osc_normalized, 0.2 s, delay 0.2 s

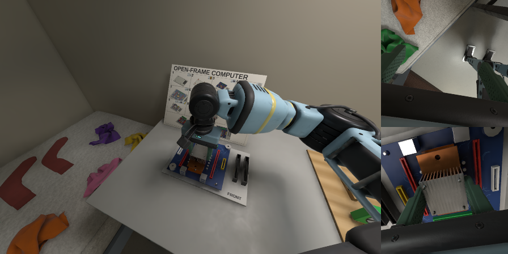R 486 -93 77, -1 0 -100, 53 85 0, 55. L 358 460 102, -1 0 -100, 0 -100 0, 110. Base. Camera 221 -14 442, 74 -13 -66, -17 -99 0

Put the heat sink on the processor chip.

[-0.002, -0.002, -0.024, 0.000, 0.000, 0.000, 0.11, 0.000, 0.000, 0.000, 0.000, 0.000, 0.000, -1.00, 0.000, 0.000, 0.000]
